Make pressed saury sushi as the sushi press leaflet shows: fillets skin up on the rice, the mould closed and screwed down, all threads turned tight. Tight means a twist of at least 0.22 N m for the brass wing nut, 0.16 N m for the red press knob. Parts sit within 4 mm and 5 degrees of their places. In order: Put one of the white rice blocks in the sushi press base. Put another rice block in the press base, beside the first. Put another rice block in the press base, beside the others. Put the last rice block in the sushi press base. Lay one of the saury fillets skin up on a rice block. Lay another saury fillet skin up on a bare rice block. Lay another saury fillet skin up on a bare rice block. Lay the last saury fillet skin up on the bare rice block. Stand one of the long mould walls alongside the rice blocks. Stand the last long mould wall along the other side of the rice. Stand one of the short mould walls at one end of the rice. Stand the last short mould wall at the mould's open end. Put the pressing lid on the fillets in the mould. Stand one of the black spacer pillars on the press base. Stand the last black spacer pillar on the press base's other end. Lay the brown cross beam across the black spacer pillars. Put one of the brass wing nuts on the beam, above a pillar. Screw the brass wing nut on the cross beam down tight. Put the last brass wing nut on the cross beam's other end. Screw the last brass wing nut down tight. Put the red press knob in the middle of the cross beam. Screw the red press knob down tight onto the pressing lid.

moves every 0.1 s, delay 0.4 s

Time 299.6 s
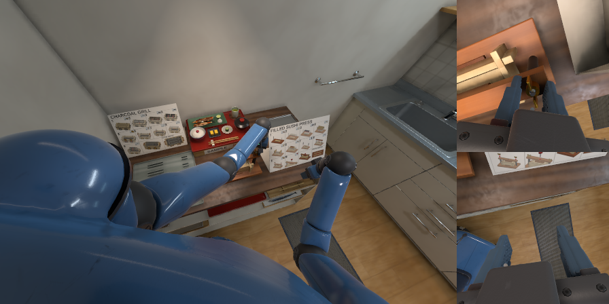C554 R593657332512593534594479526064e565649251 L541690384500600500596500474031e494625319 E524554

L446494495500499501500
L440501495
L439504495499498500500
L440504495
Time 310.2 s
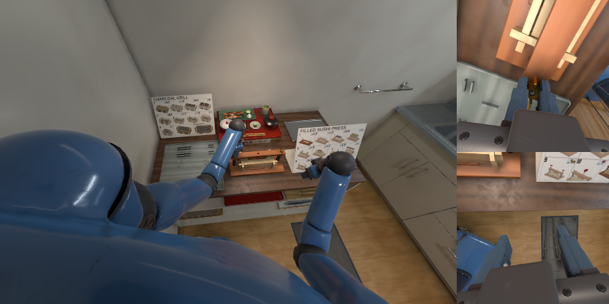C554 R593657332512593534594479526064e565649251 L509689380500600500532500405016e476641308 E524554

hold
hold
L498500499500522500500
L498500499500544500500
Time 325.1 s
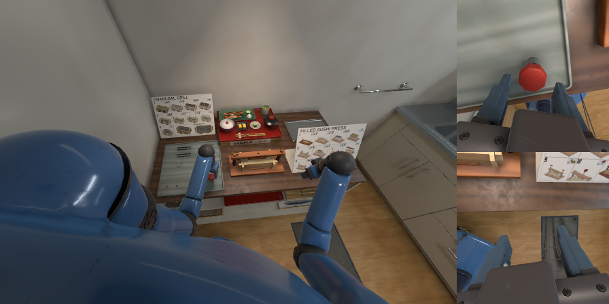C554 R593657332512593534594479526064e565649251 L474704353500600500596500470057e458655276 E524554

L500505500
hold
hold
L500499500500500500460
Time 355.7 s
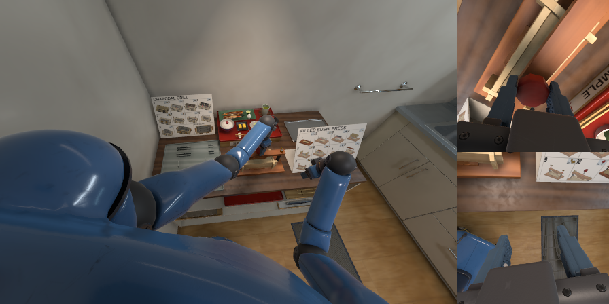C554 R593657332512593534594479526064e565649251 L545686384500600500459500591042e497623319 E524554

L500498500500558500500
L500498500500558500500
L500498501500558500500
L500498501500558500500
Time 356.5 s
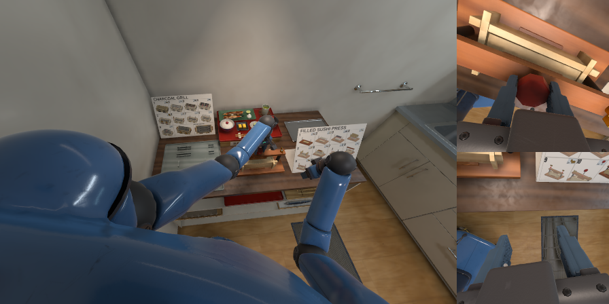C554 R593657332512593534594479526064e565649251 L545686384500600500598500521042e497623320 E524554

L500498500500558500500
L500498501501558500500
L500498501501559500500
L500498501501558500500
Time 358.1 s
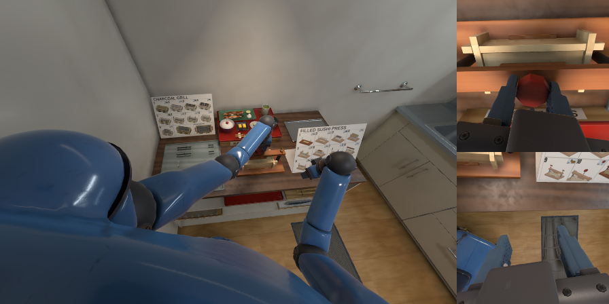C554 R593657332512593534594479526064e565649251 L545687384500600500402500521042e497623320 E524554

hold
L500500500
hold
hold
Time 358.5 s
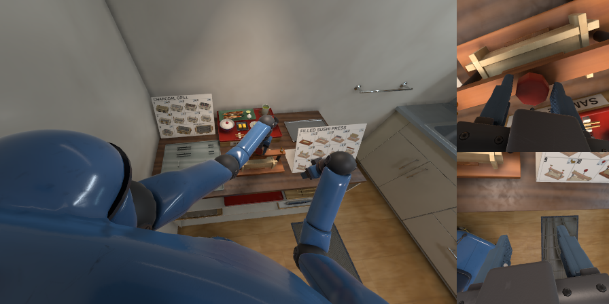C554 R593657332512593534594479526064e565649251 L545686384501600500409500540053e497623320 E524554

L500500500500476500500
L500500500500452500500
L500499499500444500500
L500499499500443500500
L500500500500444500500
L500500500500444500500
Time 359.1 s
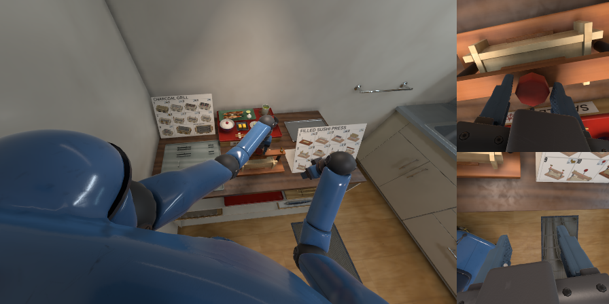C554 R593657332512593534594479526064e565649251 L545686384500600500401500516053e497623320 E524554

L499500500500444500500
L499499500500444500500
L500499500500443499500
L500500500500444499500
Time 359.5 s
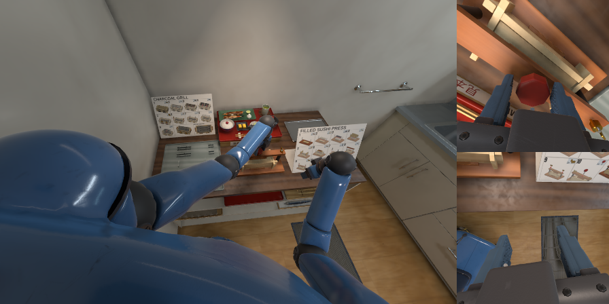C554 R593657332512593534594479526064e565649251 L545686384500600500424500435053e497623320 E524554

L500500499499444500500
L500500499499444500500
L500499500500444500500
L500499500500444500500
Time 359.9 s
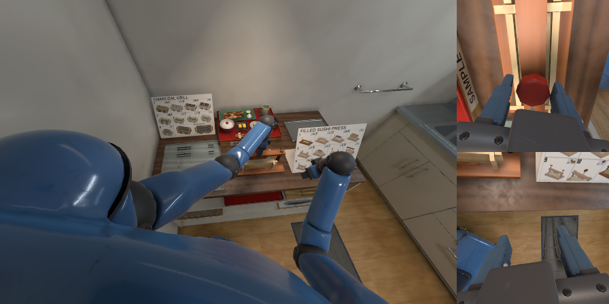C554 R593657332512593534594479526064e565649251 L545686384501600501500501400053e497623319 E524554

L500499500500444500500
L500500500500448500460
L500500500500468499460
L500500499500488499460
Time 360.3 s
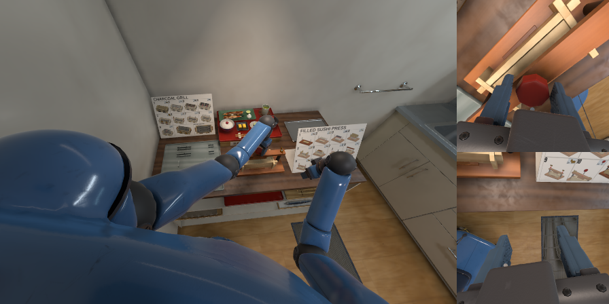C554 R593657332512593534594479526064e565649251 L545686384500600500576500434053e497623320 E524554

L499500499500498500500
L500500500500500500490
L500500500500501500490
L500500500500501500490
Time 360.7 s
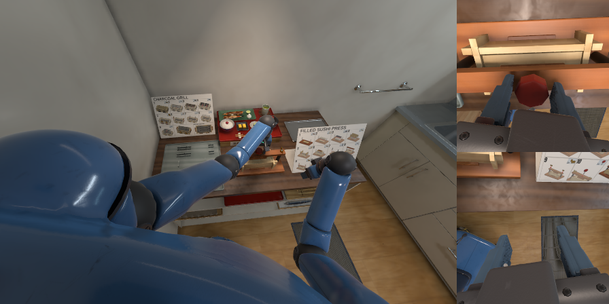C554 R593657332512593534594479526064e565649251 L545686384501600500599499489045e497623320 E524554

hold
hold
hold
hold
hold
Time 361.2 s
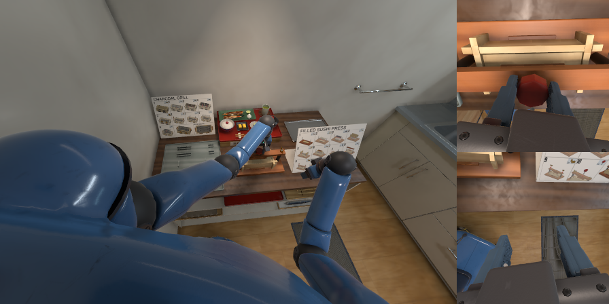C554 R593657332512593534594479526064e565649251 L545686384501600500599499490042e497623320 E524554

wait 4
L500501500500515500500
L500501500500531500500
L500501500500537500500
L500500500500537500500
L500500500500536500500
L500500500501536500500
L500500500501537500500
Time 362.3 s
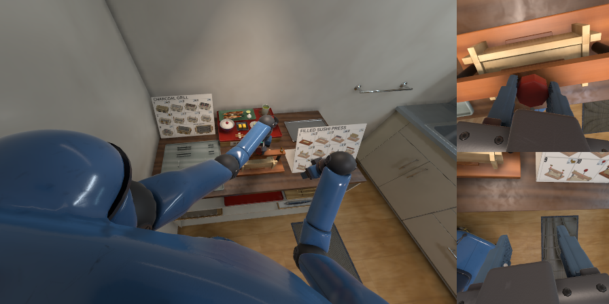C554 R593657332512593534594479526064e565649251 L545686384501600500594499467042e497623320 E524554

L499500500500537501500
L499500500501537501500
L499500500501537500500
L499500500501536500500
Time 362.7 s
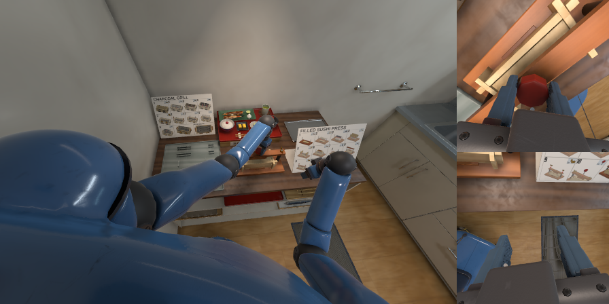C554 R593657332512593534594479526064e565649251 L545686384501600500563500422042e497623320 E524554

L499500500501535500500
L499500501501532500500
L499500501501527500500
L499500501501520500500
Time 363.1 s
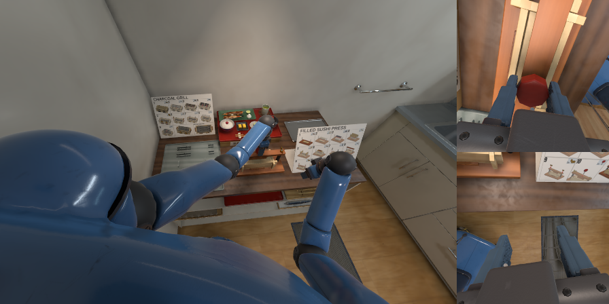C554 R593657332512593534594479526064e565649251 L545686384501600500510500401042e497623320 E524554

L499500501501513500500
L499500501501507500500
hold
hold
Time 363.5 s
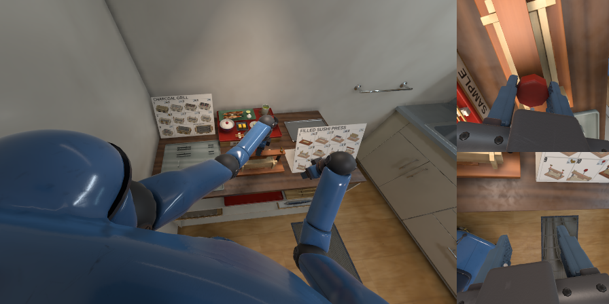C554 R593657332512593534594479526064e565649251 L545686384501600499464500407042e497622320 E524554

L499500501501501500514
hold
hold
hold
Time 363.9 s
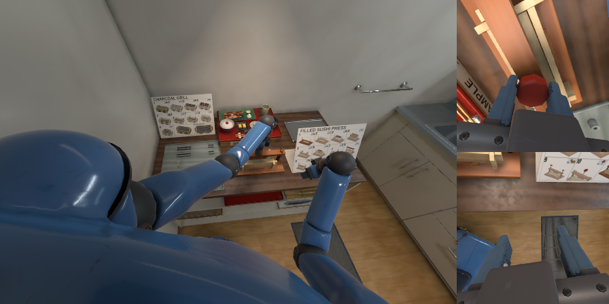C554 R593657332512593534594479526064e565649251 L545686384500600499453500412042e497622320 E524554

hold
hold
hold
hold
hold
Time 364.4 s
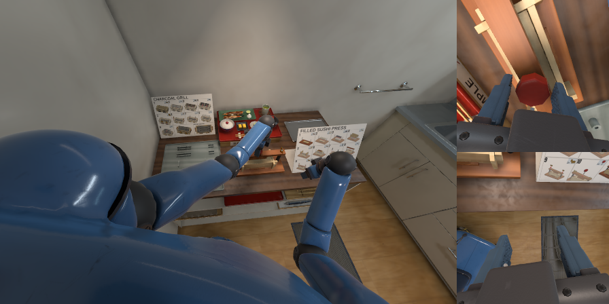C554 R593657332512593534594479526064e565649251 L545687384500600500452500412056e497623320 E524554

L500488499
L497475498500499500538
L487470493501495500500
L474472485501490499500
L461486478501485499500
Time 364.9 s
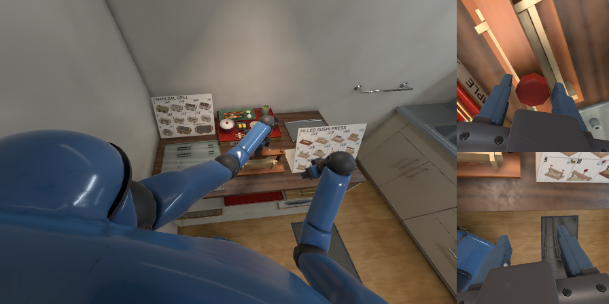C554 R593657332512593534594479526064e565649251 L545687384500600500452500412056e497623320 E524554

L453502473501482499500
L450511472502481498500
L450512472503481497500
L450512472503481497500
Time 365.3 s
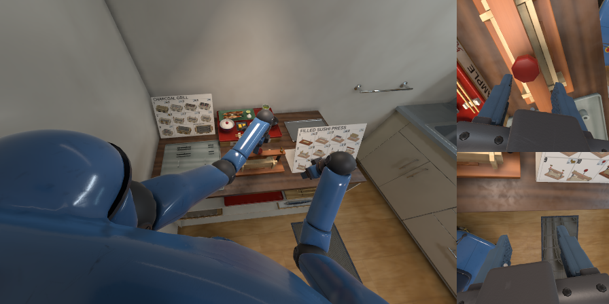C554 R593657332511593534594479526064e564649251 L539675381501600502459502409061e492629315 E524554

L451511472502481498500
L450511472501480499500
L450511472500481499500
L453511473499482499500
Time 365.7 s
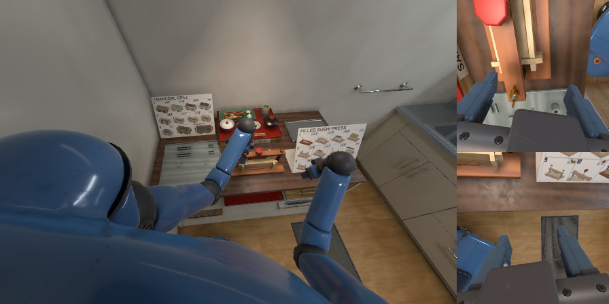C554 R593657332511593534594479526064e565649251 L518677369504600506486507401094e477645300 E524554

L457510475499483500500
L465508480500487500500
L476506486500491500500
L488503493500495500500
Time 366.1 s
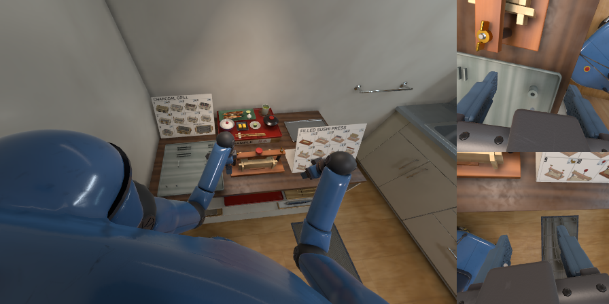C554 R593657332511593534594479526064e565649251 L496682357505599510515509402094e463653283 E524554

L496501498
hold
hold
hold
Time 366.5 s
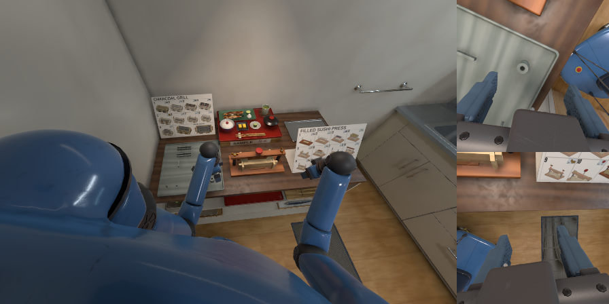C554 R593657332512593534594479526064e565649251 L481685348504599510535508407094e457655270 E524554

hold
hold
hold
hold
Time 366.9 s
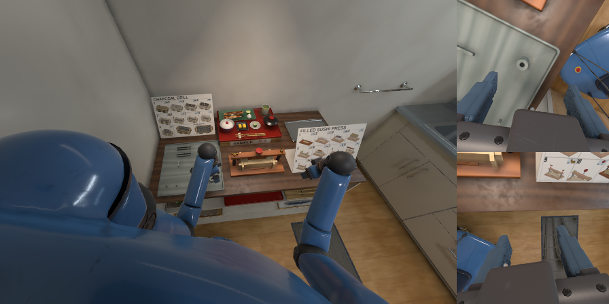C554 R593657332512593534594479526064e565649251 L480686347504599511536509407094e457655269 E524554

hold
hold
hold
hold
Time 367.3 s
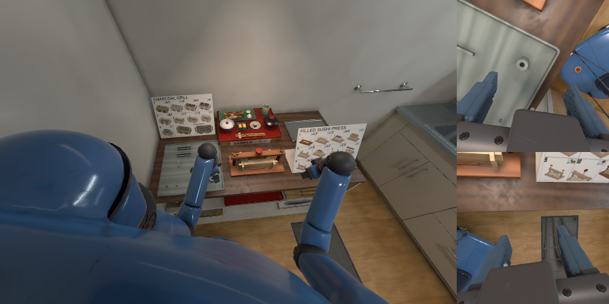C554 R593657332512593534594479526064e565649251 L480686347504599511536509407094e457655269 E524554

hold
hold
hold
hold
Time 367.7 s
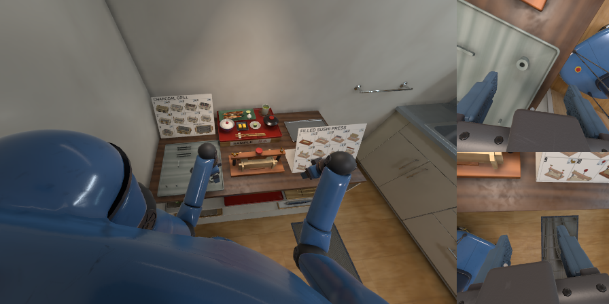C554 R593657332512593534594479526064e565649251 L480686347504599510536508407094e457655269 E524554

done
